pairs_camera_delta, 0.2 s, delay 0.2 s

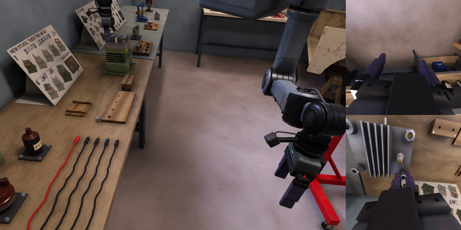R -378 -442 1399, -8 82 56, 27 56 -78, 16. L 285 184 623, -19 84 50, -25 45 -86, 94. Base. Camera 673, 8 -82 -57

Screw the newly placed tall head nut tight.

R: position x=+1 y=+0 z=+0 rotation rx=-4.1 ry=+42.9 rz=+29.6 grip=-16 | L: position x=+0 y=+0 z=+0 | base forward=+0 left=+0 turn_left=+0.0
